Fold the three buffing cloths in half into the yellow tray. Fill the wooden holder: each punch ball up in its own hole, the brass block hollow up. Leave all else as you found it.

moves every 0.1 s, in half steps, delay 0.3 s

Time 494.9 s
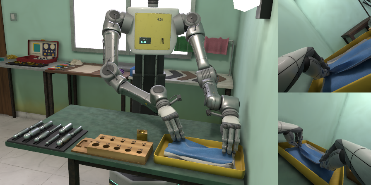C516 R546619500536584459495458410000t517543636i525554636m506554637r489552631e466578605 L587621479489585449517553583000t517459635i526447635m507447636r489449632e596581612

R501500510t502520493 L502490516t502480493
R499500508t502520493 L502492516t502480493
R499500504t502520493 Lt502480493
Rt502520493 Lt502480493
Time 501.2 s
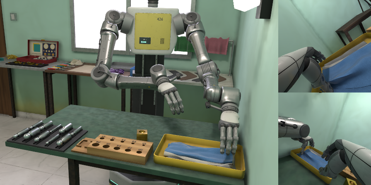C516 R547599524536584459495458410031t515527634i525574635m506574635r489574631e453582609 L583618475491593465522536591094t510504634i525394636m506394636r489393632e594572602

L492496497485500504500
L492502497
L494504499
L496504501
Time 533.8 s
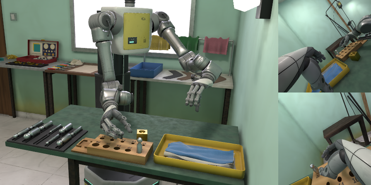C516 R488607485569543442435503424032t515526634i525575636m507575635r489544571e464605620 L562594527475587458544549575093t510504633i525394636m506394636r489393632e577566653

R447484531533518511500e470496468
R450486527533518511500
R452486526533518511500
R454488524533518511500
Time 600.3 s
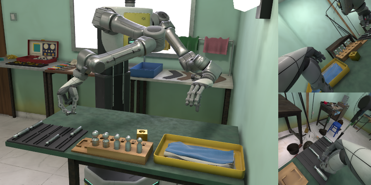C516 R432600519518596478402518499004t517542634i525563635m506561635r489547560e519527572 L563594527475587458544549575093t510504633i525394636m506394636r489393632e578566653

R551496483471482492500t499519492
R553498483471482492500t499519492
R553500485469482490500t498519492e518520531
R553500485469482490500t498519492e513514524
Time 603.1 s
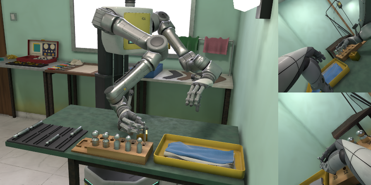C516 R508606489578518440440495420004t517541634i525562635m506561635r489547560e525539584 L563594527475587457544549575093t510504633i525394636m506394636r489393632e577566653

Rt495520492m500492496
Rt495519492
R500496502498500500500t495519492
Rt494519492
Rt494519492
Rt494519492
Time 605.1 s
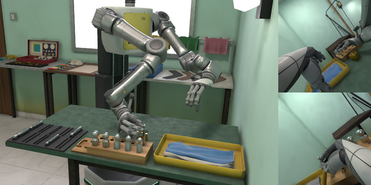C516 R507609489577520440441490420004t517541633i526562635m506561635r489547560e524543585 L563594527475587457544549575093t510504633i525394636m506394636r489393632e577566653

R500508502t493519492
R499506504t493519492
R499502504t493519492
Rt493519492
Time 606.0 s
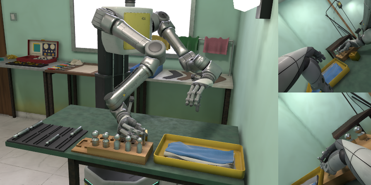C516 R507612489577520440441490420004t517541633i526562635m506561635r489547560e522545585 L563594527475587457544549575093t510504633i525394636m506394636r489393632e577566653

hold
Ri500501500m500501500
Rt500500499i500501500m500501500
Rt500498500i500503500m500503500
Rt499494500i500506500m500507500r500499503
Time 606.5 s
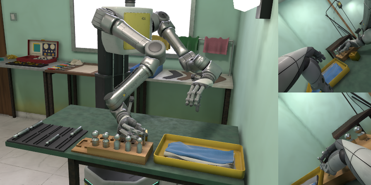C516 R507612489577520440441490420007t517539634i526563635m507561635r489547560e522546585 L563594527475587457544549575093t510504633i525394636m506394636r489393632e577566653

Rt499494501r500499505
Ri500503500r500499506
Rr500499506
Rt500499500m500501500r500499505
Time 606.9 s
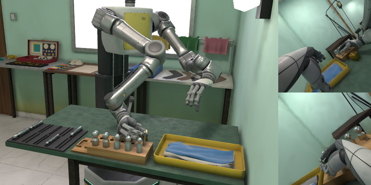C516 R507612489577520440441490420013t516537633i526566635m507565635r489547561e522545585 L563594527475587457544549575093t510504633i525394636m506394636r489393632e577566653

Rt500499500r500498504
hold
Rr500499502
R499496504
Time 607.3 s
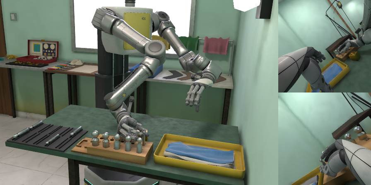C516 R507612489577520440441490420021t516532634i526569635m507569635r489545568e522545585 L563594527475587457544549575093t510504633i525394636m506394636r489393632e577566653

R493492509e501492496
R483484518502502500500e505488497
R474476527e510484501
R465470531504502503500e512482504
R451472532510506503500e508476497
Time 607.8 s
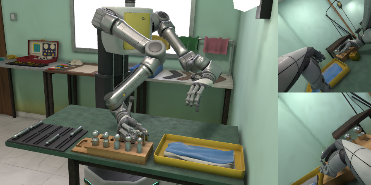C516 R507612489577520440440490420022t515532634i526569635m507570635r489543572e522545584 L563594527475587458544549575093t510504633i525394636m506394636r489393632e577566653

R438474528516510504500e505470491
R432478523522514505500e504462484
R435480519525516508500e505450480
R441480516529518508500
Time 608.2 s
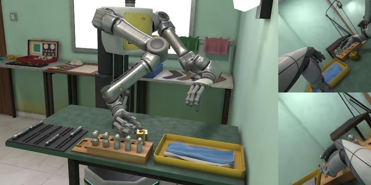C516 R499607495575524439438492422022t515532634i526569635m507570635r489543572e525541585 L563594527475587457544549575093t510504633i525394636m506394636r489393632e577566653

R449482515531518508500
R456484514531520508500
R460486513531520510500
R462486509533520511500
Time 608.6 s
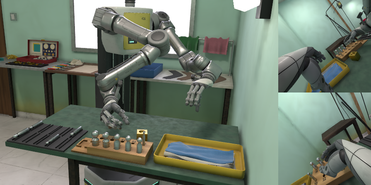C516 R487605498568535436431501427022t515532634i526569635m507570635r489543572e526531581 L563594527475587458544549575093t510504633i525394636m506394636r489393632e577566653

R465488507533520509500e484412468
R465488507533520509500e477412462
R465490507533518511500e470416466
R465490507533518511500e468422469
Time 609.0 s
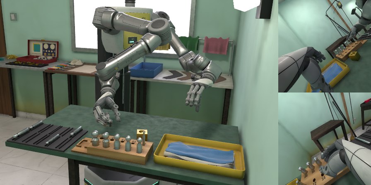C516 R477603501555555437421512440022t515532634i526569635m507570635r489543572e526517578 L563594527475587457544550575093t510504633i525394636m506394636r489393632e577566653

R465490507533520509500e467426473
R465492507533520509500e469440477
R462494509533518511500e478464485
R460494509531518510500e496494497
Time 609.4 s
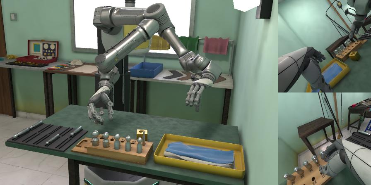C516 R469602503544571445413519455022t515532634i526569635m507570635r489543572e521501571 L563594527475587457544549575093t510504633i525394636m506394636r489393632e578566653

R461494505527518510500e511518508
R460494498527516510500e511532506
R458496494527518510500e511552506
R455496492529520512500
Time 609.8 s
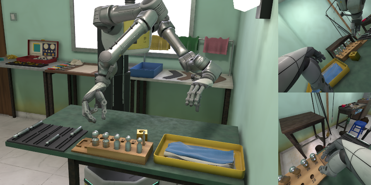C516 R461602505533584457407523472022t515532634i526569635m507570635r489543572e518494569 L563594527475587457544549575093t510504633i525394636m506394636r489393632e578566653

R455500492531520512500
R457500490531520512500
R455502490531520510500
R453504487529520510500e463572473
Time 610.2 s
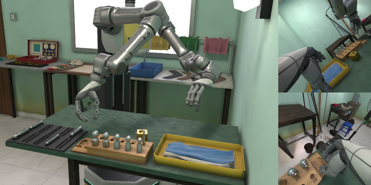C516 R453602505524593471403521488022t515532634i526569635m507570635r489543572e520502570 L562594527475587457544549575093t510504633i525394636m506394636r489393632e578567653

R452504485529518508500e454576469
R449508487529518508500e442578466
R443510488529518508500e431574462
R437512489525516508500e423564461
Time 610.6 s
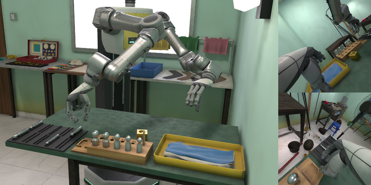C516 R443602503514599490401515507022t515532634i526569635m507570635r489543572e516516567 L563594527475587457544549575093t510504633i525394636m506394636r489393632e578566653

R430514492523514505500
R430518496518512504500
R435526503512508502500
R447536507508504501500
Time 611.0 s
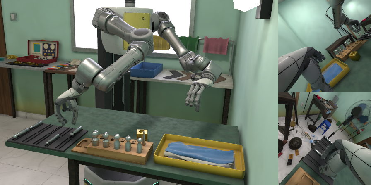C516 R433604501508599507402506520022t515532634i526569635m507570635r489543572e503531560 L563594527475587457544549575093t510504633i525394636m506394636r489393632e578567653

R461540507504502501500
R475542505
R487542504e469544502
R497538504500500500500
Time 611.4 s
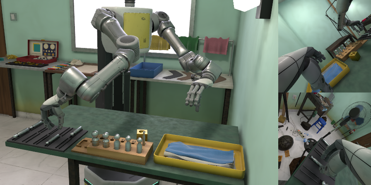C516 R418610500506598519404500528022t515532634i526569635m507570635r489543572e489538554 L562594527475587457544549575093t510504633i525394636m506394636r489393632e578567653

R501534504
R502526502
R500520502
R499512504
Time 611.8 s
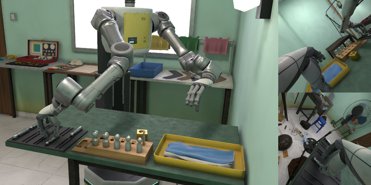C516 R415619501506598520404500529022t515532634i526569635m507570635r489543572e483546554 L563594527475587457544549575093t510504633i525394636m506394636r489393632e578567653

hold
hold
Ri500501501
hold
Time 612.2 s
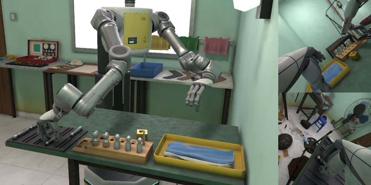C516 R415624501506598521404500529022t515532634i526569635m507570635r489543572e481549555 L563594527475587457544549575093t510504633i525394636m506394636r489393632e578567653

Rt500502500i500498500m500497500
Rt501504500i500496500m500495500
Ri500495500
Rt500503500m500495500
R502500502t500503501m500501500
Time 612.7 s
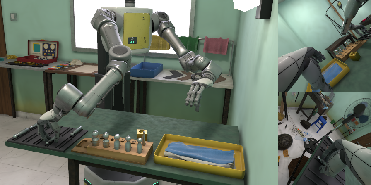C516 R415624501506598520404500529020t516532634i526569635m507569635r489543572e481549555 L563594527475587457544549575093t510504633i525394636m506394636r489393632e578567653

Ri499500500m500501500
Rt501504501i500501500
Rt501506500
Rt501506500
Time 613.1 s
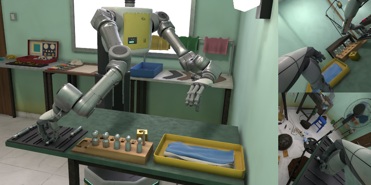C516 R415624501506598520404499529013t516536634i526566636m507565636r489543572e481549555 L562594527475587457544549575093t510504633i525394636m506394636r489393632e578567653

Rt501506500
Rt501507498i499496499m500496499r500500499
Rt502516493i499491497m500491496r500500497
Rt503526488i498485495m499486494
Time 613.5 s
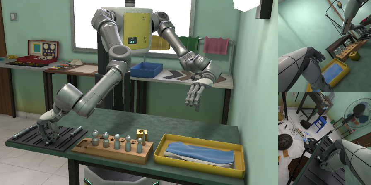C516 R415624501506598520404500529010t517541635i526567636m507567636r489543572e481549555 L563594527475587457544550575093t510504633i525394636m506394636r489393632e578567653

Rt503527487i498484494m499486493r500500497
Rt503526488r500500497
Rt503526488r500500497
Rt502526488r500500497
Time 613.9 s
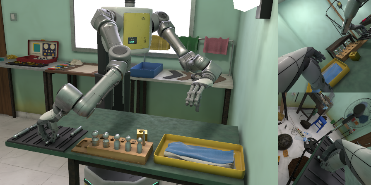C516 R415624501506598520404500529006t517543634i526566635m507565635r489544569e481549555 L563594527475587457544549575093t510504633i525394636m506394636r489393632e578567653

Rt502526488r500501497
Rt502526488r500501497
R502494502t502526488r500501497
R502484502t502526488r500501497
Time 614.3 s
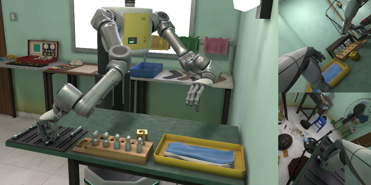C516 R415624501506598520404500529006t517543634i526565635m506565635r489544565e481549555 L563594527475587457544549575093t510504633i525394636m506394636r489393632e578567653

R502472502t502523490i497487496m500489495
R502460502t501518493i497490497m500491497r500501498
R506452503498500500500t501518493r500501499
R512444504496498499500t502521491i498488496m499490496e529466498
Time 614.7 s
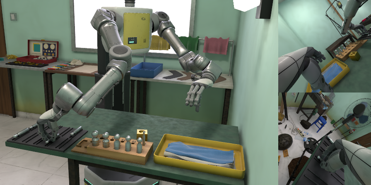C516 R415623501506598520404500529006t517543634i526565635m507565635r489545561e481548555 L563594527475587458544549575093t510504633i525394636m506394636r489393632e578567653

R524444503490494497500t502524489i498486495m499488494
R533450507483490494500t502526488i498485495m499487494
R539458510477486493500t502526488
R543464510475484492500t502526488
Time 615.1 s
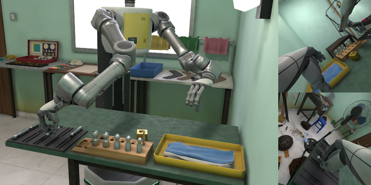C516 R417613500506598518404501528006t517543634i525565635m507565635r489546560e486543555 L563594527475587458544549575093t510504633i525394636m506394636r489393632e578567653

R545468512473482492500t502526488
R545474512473482492500t502526488e564460533
R545478510471482492500t502526488
R545480510471482492500t502526488
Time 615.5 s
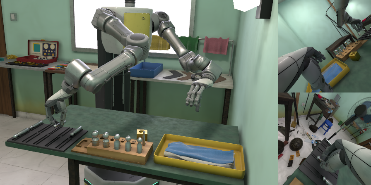C516 R424607501510599505402509519006t517543634i525565636m507565635r489546560e500535559 L563594527475587458544549575093t510504633i525394636m506394636r489393632e578567653

R545484510471484492500t502526488
R543484510471484492500t502526488
R543488510471482490500t502526488
R543490508471482490500t502526488e526458518
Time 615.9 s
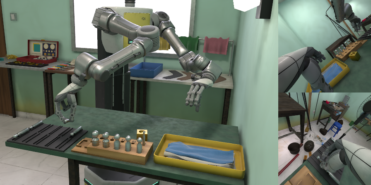C516 R434602502518597484402518501006t517543634i526565636m507565635r489546560e512526565 L563594527475587458544549575093t510504633i525394636m506394636r489393632e578566653

R543492508473482490500t502526488
R542494506473482492500t502526488
R542498506471482492500t502526488i498485494
R542500504471482490500t502526488
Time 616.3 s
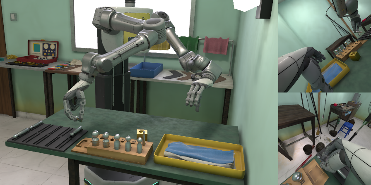C516 R444600502527590467404523484006t517543634i525565636m507565635r489546560e519518570 L563594527475587458544549575093t510504633i525394636m506394636r489393632e578566653

R540500504471482490500t502526488
R538500501471482490500t502526488i497486495
R536500503469482490500t502527488
R536500503469480488500t502527488e506556529
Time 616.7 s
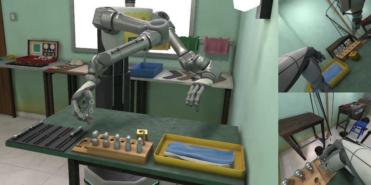C516 R452600502535582455408523470006t517543634i526564635m507565635r489546560e524519575 L563594527475587458544549575093t510504633i525394636m506394636r489393632e578566653

R536502501469480488500t502526488e501544520
R536502501471482490500t502526488e498532514
R538504499471482490500t502526488e498528512
R540502500469480490500t501526488e495528507
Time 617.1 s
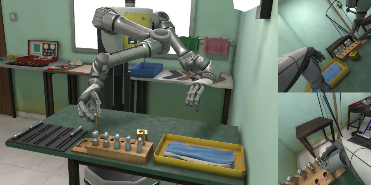C516 R461600501548567444415521451006t517543634i526565635m507565635r489546560e527531583 L563594527475587458544549575093t510504633i525394636m506394636r489393632e577566653

R543502498469480488500t501526488e492526503
R545504496471482488500t501526488e492522501
R551504493471482488500t501526488e491514495
R556504490473482490500t501526488e488502484
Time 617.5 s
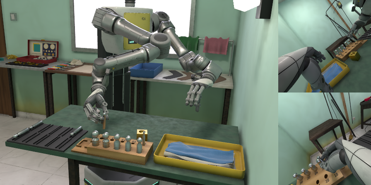C516 R470600500560552439424514437006t517543634i526565635m507565635r489546560e527536586 L563594527475587458544549575093t510504633i525394636m506394636r489393632e578566653

R558504488475484490500t501526488e488500484
R559504484477486491500t501526488e490502486
R559508484481488493500t501526488i497486494e494510497
R555508483487490494500t501526488e494508497
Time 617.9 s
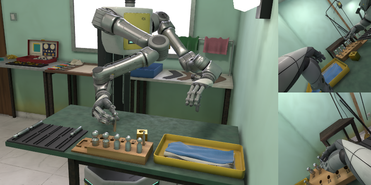C516 R480600498570536438432505426006t517543634i526565635m507565635r489546560e526539585 L563594527475587457544549575093t510504633i525394636m506394636r489393632e578567653

R548512489490492497500t501526488e493506495
R538514491492496497500t501526489e494508497
R525518495t501526489e494514499
R514518498t501526489e494516501
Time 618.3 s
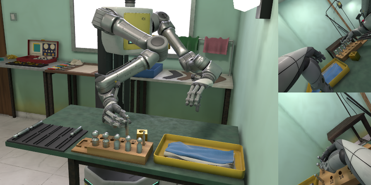C516 R492602494576525440439499421006t517543634i525565635m507564635r489546560e525540584 L563594527475587457544549575093t510504633i525394636m506394636r489393632e578567653

R506514501t501526489e494512499
Rt501526489
Rt501526489
Rt501526488
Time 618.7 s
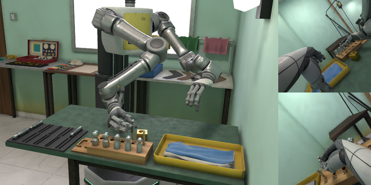C516 R497605492577523441439497420006t517542634i525565635m507564635r489546560e524541584 L563594527475587458544549575093t510504633i525394636m506394636r489393632e578567653

R500496502500498500500t501526488
Rt501526488
Rt501526489
R499498504t500526489
Rt500526489
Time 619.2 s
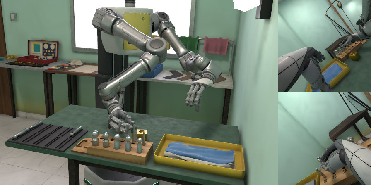C516 R497606492577523441440497420006t517542634i525565635m507564635r489546560e524542584 L563594527475587457544549575093t510504633i525394636m506394636r489393632e578567653

Rt500526489
Rt500526488
Rt500526488
Rt500526488
R502498502500500502500t500526489
R502500502499500504500t500526489
R501502504t500526489
R499504504500500502500t500526488
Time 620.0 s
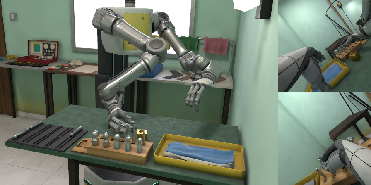C516 R497607492578523441440497420006t517542634i525565635m507564635r489546560e523542584 L563594527475587458544549575093t510504633i525394636m506394636r489393632e578567653

R499506504t500526488
R500506502t500526488
R500506502t500526489i499486495
R500506502t499526489
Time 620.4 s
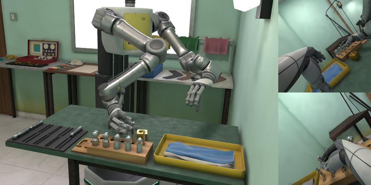C516 R497608492577525441440496420006t517542634i525565635m507564635r489546560e523543584 L563594527475587457544549575093t510504633i525394636m506394636r489393632e578567653

R499508504t499526488
R499508504t499526488i497487495
R500508502t499526488
R500506502t499526488
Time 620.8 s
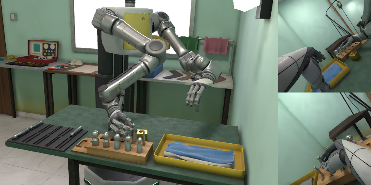C516 R497610492577525441440496420006t517542634i526564635m507564635r489546560e523544584 L563594527475587457544549575093t510504633i525394636m506394636r489393632e578567653

R500508502t499526489
R499506504t499526489
Rt499526489
Rt499526488
